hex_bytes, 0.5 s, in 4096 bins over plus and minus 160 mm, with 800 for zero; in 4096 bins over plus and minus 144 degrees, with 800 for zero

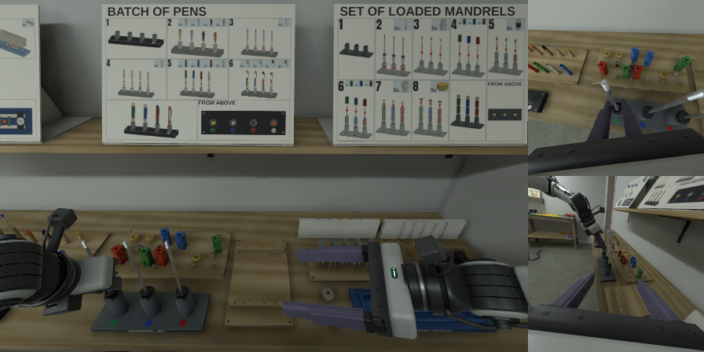R 60 368 259, -89 34 29, 31 0 95, 100. L -326 446 300, -14 85 51, 97 0 25, 23. Base. Head 4 31. Camera 1368, 0 52 86, 100 0 0

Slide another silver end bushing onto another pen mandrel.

80080080080080080038AA717FC41F800800800D29800800800800800
